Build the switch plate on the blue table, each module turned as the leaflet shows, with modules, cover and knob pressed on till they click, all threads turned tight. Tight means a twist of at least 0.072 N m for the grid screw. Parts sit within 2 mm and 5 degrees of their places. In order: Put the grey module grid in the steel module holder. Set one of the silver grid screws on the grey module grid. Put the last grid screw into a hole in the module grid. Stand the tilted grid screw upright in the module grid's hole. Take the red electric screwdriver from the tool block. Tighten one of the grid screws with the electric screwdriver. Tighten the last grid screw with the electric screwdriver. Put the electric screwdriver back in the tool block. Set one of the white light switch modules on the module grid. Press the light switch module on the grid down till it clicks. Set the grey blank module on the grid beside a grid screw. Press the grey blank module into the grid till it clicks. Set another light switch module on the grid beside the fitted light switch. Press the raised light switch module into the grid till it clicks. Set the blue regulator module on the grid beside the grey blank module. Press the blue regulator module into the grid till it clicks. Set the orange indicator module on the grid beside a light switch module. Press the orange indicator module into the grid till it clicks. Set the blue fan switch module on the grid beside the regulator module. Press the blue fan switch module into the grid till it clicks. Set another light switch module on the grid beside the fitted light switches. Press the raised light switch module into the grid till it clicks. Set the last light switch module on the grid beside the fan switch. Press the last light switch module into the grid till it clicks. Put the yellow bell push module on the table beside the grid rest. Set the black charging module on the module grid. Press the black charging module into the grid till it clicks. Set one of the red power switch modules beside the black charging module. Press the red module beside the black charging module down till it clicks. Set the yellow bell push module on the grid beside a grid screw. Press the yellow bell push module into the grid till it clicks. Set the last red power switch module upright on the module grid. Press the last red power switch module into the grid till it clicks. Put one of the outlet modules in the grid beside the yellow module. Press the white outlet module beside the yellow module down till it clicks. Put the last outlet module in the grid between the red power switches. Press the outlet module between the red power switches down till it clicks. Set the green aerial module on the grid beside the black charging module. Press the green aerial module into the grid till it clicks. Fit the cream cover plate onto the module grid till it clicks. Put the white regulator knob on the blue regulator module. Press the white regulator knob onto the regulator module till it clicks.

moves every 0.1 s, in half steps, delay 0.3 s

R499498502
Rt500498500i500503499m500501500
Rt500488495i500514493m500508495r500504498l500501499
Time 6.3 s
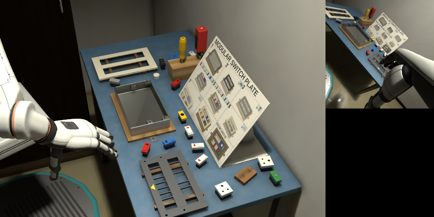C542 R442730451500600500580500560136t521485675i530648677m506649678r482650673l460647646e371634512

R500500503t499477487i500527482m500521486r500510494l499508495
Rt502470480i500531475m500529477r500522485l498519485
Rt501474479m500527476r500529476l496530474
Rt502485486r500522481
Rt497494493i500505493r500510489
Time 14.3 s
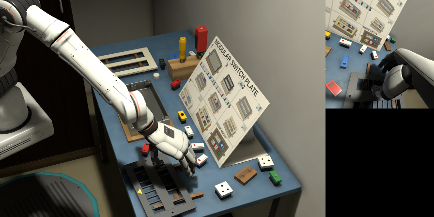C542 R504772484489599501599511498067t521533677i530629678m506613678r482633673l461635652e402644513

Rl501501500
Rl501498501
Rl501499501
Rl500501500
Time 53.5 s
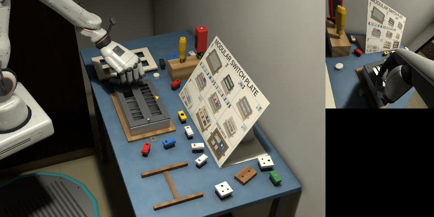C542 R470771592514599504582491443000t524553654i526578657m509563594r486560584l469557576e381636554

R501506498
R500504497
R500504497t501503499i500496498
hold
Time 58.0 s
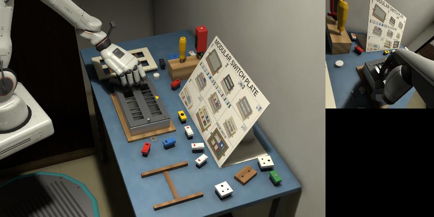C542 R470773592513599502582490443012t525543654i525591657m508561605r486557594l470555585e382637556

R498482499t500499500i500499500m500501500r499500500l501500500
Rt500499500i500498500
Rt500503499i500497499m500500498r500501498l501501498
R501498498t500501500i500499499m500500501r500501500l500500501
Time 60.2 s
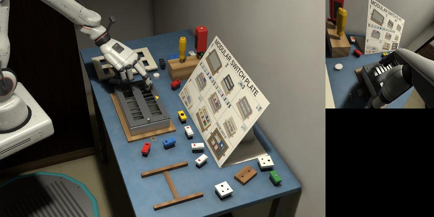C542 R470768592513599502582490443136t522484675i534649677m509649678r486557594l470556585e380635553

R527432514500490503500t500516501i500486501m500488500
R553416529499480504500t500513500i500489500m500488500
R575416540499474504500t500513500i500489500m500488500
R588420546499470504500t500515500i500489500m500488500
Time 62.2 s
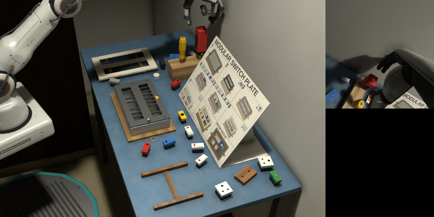C542 R542725632498600499596502529076t521518677i533615678m509615678r486557594l470555584e422667568

R498498499501500498500
hold
hold
R498500499
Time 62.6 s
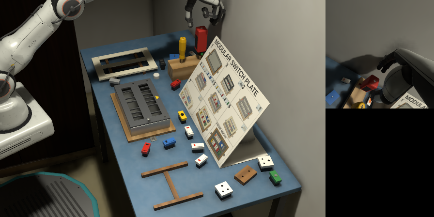C542 R543726633499600500596501529076t521518677i533615678m509615678r486557594l470555584e422667568

hold
R496500499
hold
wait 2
R489498495
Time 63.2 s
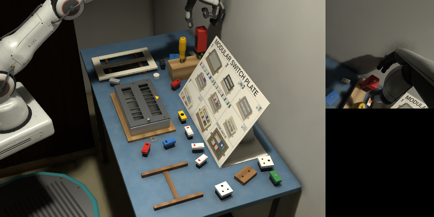C542 R542727633499600500596501529076t521518677i533615678m509615678r486557594l470555584e422666567

R475498490
R458496487
R447498484
R455498484
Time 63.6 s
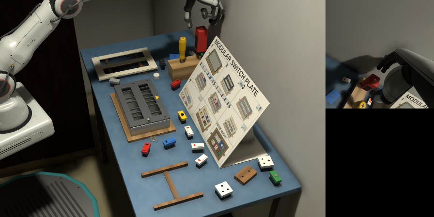C542 R540727632499600500596501529076t521518677i533615678m509615678r486557594l470555584e420663566

R467498488
hold
R494498498
hold
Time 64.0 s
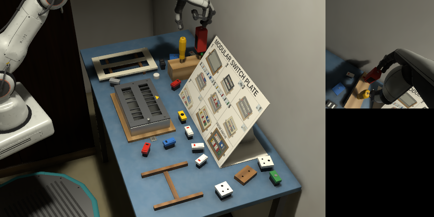C542 R531727629500600501596500529076t521518677i533615678m509615678r486557594l470555584e411653562

hold
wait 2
R500498497
R500496497
hold
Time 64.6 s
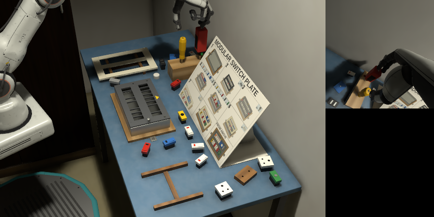C542 R530727629499600500596501529076t521518677i533615678m509615678r486557594l470555584e411653562

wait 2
Rt500499500i500502500m500499500
Rt500492501i498510501m499486496
Rt500483502i494517502m498458471
Rt500472499i493526499m500450443
Rt501481499i492522497m501467443
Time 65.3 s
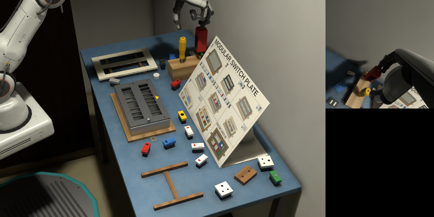C542 R531726629499600500596501529078t521516677i533619679m508612677r486557594l470555584e411653562

Rt500485498i493513497m502488463
Rt500492498i496505498m501499484
Rm501499491
Rm500500494
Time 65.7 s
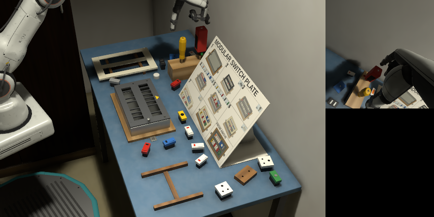C542 R530726629499600500596501529094t522490676i523647677m508563615r486557594l470555584e411653562

Rt500499500
hold
hold
Rt500510502i499489502
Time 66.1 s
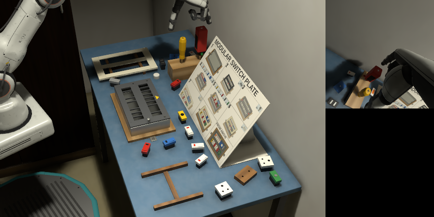C542 R531726629499600500596501529099t521484675i522648676m509562606r486557594l470555584e411653562

Rt500512502i499484502
Rt500511501i500484501
Rt500511500i500488500
Rt500509500i500489500
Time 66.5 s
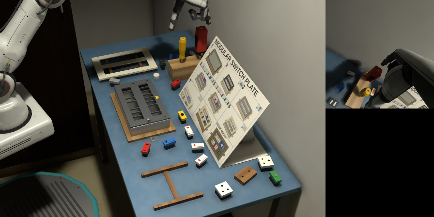C542 R531726629499600500596501529086t522492677i521638678m509562605r486557594l470555584e411653562

Rt500510500i500488500
Rt500510500i500488500
Rt500510499i500488494
Rt500509500i500488487
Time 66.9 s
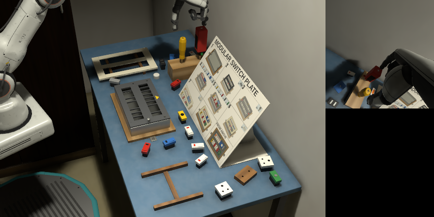C542 R531726629499600500596501529066t522504677i521622678m509562605r486557594l470555584e411653562

Rt500509499i502488479
Rt500510494i502490484
Rt500511487i502490492
Rt501510483i502490499
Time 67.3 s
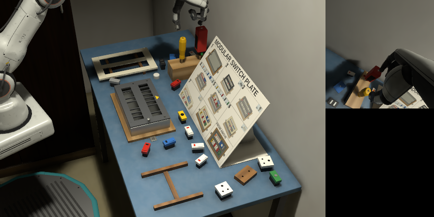C542 R531726629499600500596501529046t522516677i522604665m509562605r486557594l470555584e411653562

Rt500505488i501489500
Rt501507490i500495500
Rt501511495i500496500
Rt502510496
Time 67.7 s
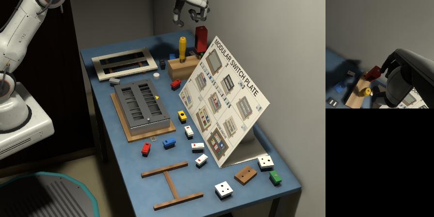C542 R531726629499600500596501529026t523530660i525591657m509562605r486557594l470555584e411653562

Rt501508499
hold
hold
Rt500502500
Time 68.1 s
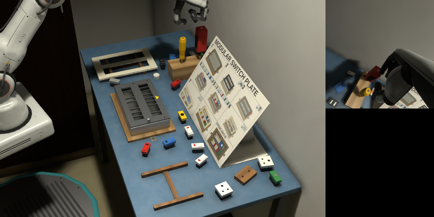C542 R531726629499600500596501529014t524540655i525588657m509562605r486557594l470555584e411653562

Rt500502500
Rt500503500
Rt500500499i500498499
Rt501502499i501496499m500500497r500501497l501500497
Rt500499500i500499500m500500501r500501500l501500500
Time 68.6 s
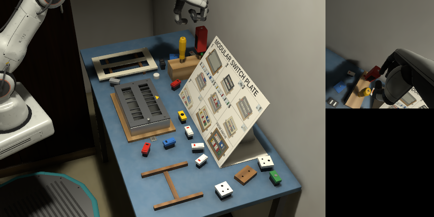C542 R531726629499600500596501529009t524544655i525588657m509562605r486557594l470555584e411653562

Rt500502499i500498499m500500499r500500499l500500499
Rt500501500i500501500m500500502r500499502l500500502
hold
Rr500500501
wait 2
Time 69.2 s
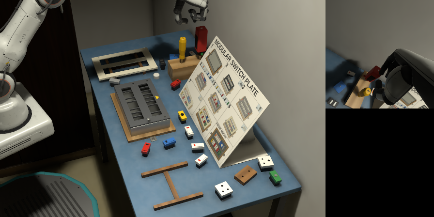C542 R531726629499600500596501529007t524546654i525587656m509562605r486557594l470555585e411653562

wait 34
R497480498
R492466497500498500500
R470472490501490498500
R443498483501482498500
R422524475500474497500
R410548471501470498500
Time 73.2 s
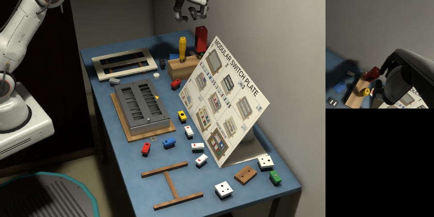C542 R529722629499600500595500531007t524546654i525587656m509562605r486557594l470556585e408651561

R405566471502470501500
R407576472502470501500
R408586473502468501500
R411590473502470501500
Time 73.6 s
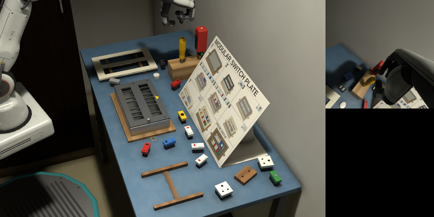C542 R512729624502600501587498549007t524546654i525587656m509562605r486557594l470556585e395640552

R420586474502474501500
R428578477502476501500
R436574479502478501500
R440572481502480501500
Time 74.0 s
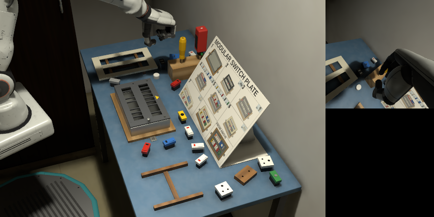C542 R492748618502600502574497567007t524546654i525587656m509562605r486557594l470556585e388637548

R443570483502482501500
R441572482502480501500
R449564482503482500500
R461550486503486500500
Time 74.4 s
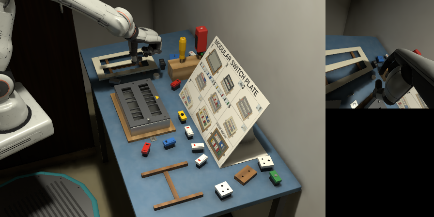C542 R478764614503600503562496578007t524546654i525587656m509562605r486557594l470556585e388636547

R474532491502492501500
R488512496
hold
hold
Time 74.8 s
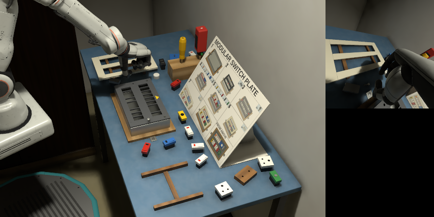C542 R469777611503600504552495585007t524546654i525587656m509562605r486557594l470556585e391638548

hold
R501516498
R500530500
R500538500
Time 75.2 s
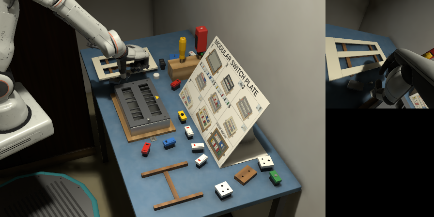C542 R468778611502600504552495585007t524546654i525587656m509562605r486557594l470556585e391638548

R498534499
R500530497
R500522497
R498516499
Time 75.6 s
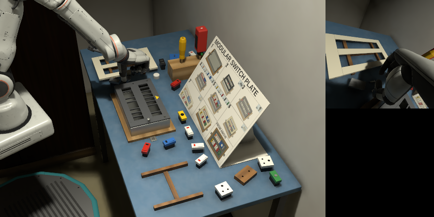C542 R468784611502600504552496585007t524546654i525587656m509562605r486557594l470556585e397641550

R498514499
R498508499
R500504500
R498502499
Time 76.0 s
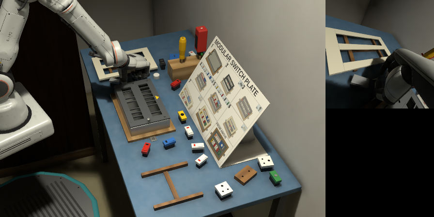C542 R468789611502600504552496585007t524546654i525587656m509562605r486557594l470556585e400643552

hold
hold
R498500499t500500501
R499500502
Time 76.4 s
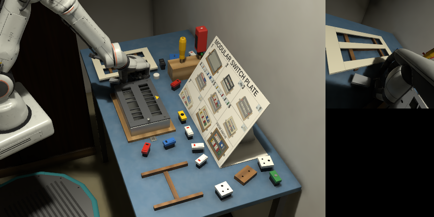C542 R468791611502600504552496585007t525546654i525587656m509562605r486557594l470556585e401643552

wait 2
R498498499
hold
R498500499
hold
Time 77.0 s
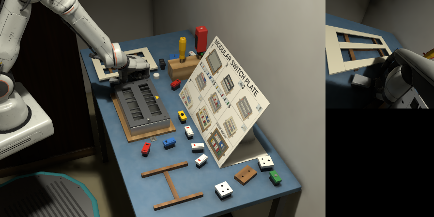C542 R468791611502600504552496585007t525546655i525587656m509562605r486557594l470556585e401643552

R498502499
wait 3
Rt500505500i500495500
hold
Ri500495500
R501498498t499503500i500495500
Ri501495500
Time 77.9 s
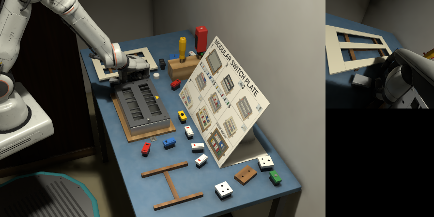C542 R468791611502600504552496585003t525549655i525585657m509562605r486557594l470556585e401643552

R498498499t500503500i501495500
Rt500503500i500495500
R498500499t501499500i500499500
Rt500501498i500498498m500500499r500500498l500500499
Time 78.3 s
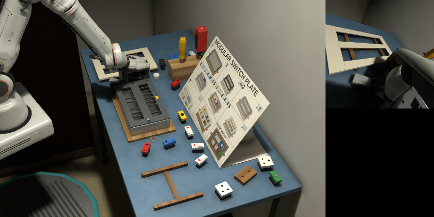C542 R468791611502600504552496585000t524553655i526580657m509562605r486557594l470556585e401643552

Rt501503498i501497498m500500495r500500496l501500496
Rr500500496
Rm500500495r500500496l501501496
Rm500500496r500500496l501501496
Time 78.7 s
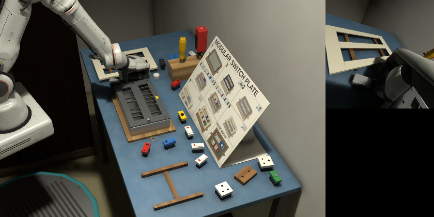C542 R468791611502600504552495585000t524553654i526578656m509562604r486557593l469556584e401643552

Ri500497499m500500496r500500496
R498500499m500500496r500501496l500501497
Rt500503499m500500496r500501496l500501497
Rt500502499i500498499m500501497
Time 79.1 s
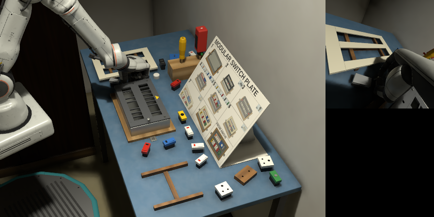C542 R468791611502600504552495585000t524554654i527577656m509562598r486557588l470557579e401643552

Rr499502498
Rt500503499
Ri501497499
Rm500500499r500501499l500501499
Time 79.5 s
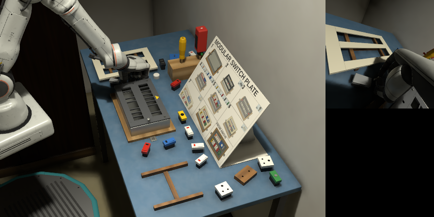C542 R468791611502600504552495585000t524554654i526577656m509563593r486558583l470558575e401643552

Rt501503499
R500498500
R500492500t501502500i500498500m500501499r500501499
R498488499
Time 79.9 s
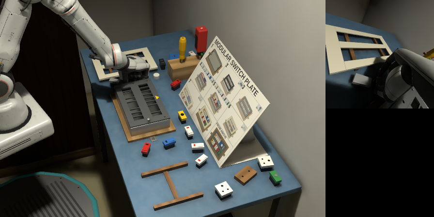C542 R468792611502600504552496585000t524556653i527575656m509563592r486559582l469559575e401643552

R498490499i500498499
Rt500503499i500497499
hold
Rt500502500i500498500
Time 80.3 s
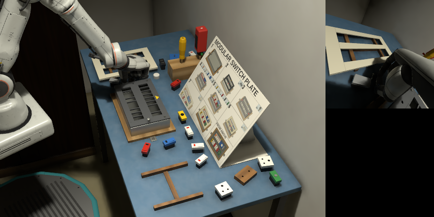C542 R468790611502600504552495585000t525556654i527574656m509564591r486560582l469559574e400643552

Rt501500500i500500499m500500501r499500500
Rt500494501i499507500m500498504r500499502l501499502
Rt500485500i498517500m500499505r500500506l501497507
Rt499480502i497521500m499499511r500498506l500498505
Rt499484502i498516500r500496506l500499503
Rm500500508r500497505l500500502
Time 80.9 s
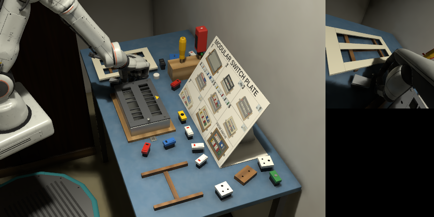C542 R468790611502600504552495585000t525554654i526578656m509562594r486559583l469558575e400643552

Rl501500502
Rt500498499m500500502r500500503l501500502
Rr500501502l500500503
Rt500499498r500501502l500500502
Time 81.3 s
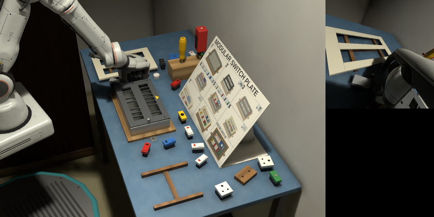C542 R468790611502600504552495585022t524536656i524597656m509562604r486556591l469556581e400643552

Rl500500502
Rl501499501
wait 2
R500494497
R500488497
R498478499t500500501
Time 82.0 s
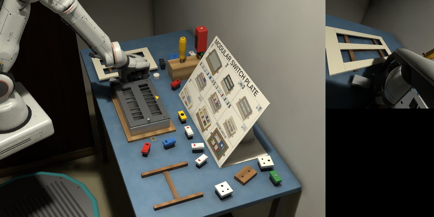C542 R468790611502600504552496585023t524536654i524597656m509562605r486557594l470555585e400643552

R498470499
R498460499
R498450499
R498440499
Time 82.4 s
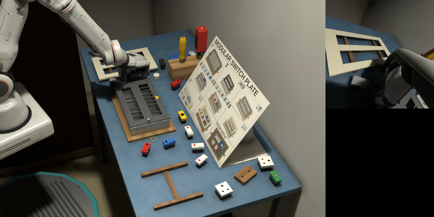C542 R468786611502600504552495585023t524535655i524597656m509562605r486557594l470555585e397641551

R498434499
R498436499
R498444499
R500466500
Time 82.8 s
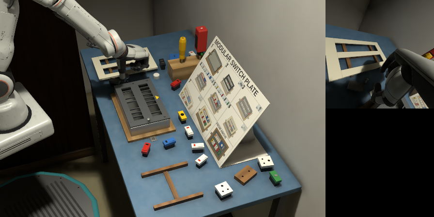C542 R468774611503600504552495585023t524535655i524597656m509562605r486557594l470555585e389637547

hold
hold
R500500497
hold
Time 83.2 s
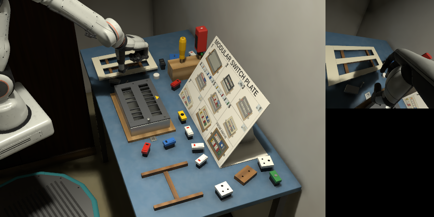C542 R468766611502600504552495585023t524535655i524597656m509562605r486557594l470555585e384635544

hold
Rt500500502i499502503
Rt501492511i498512514
Rt500474521i497531521
Rt502460519i499542516
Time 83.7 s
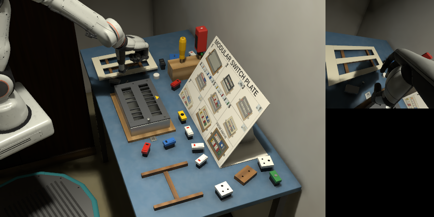C542 R468766611502600504552495585023t524535655i524598657m509562605r486557594l470555585e384635544

Rt499461509i501534505
Rt497476500i501515499
Ri500507498
Rt498495499
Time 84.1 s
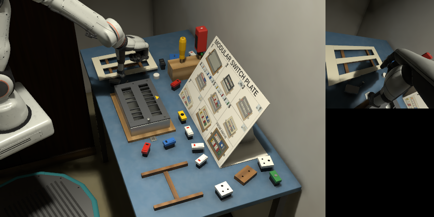C542 R468766611502600504552495585084t525496677i521642678m509562605r486557594l470555585e384635544

hold
hold
hold
hold
hold
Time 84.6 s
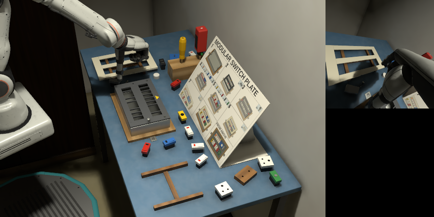C542 R468766611502600504552495585100t521484675i521649676m509562605r486557594l470555585e384635544

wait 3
R498492499t500507501i500490502
R498486499t500509501i500488502
R498482499t500508501
R498484499500498500500t500506500i500494500
R500484500t500505500i500495500
R500486500500498500500t500505500i500495500
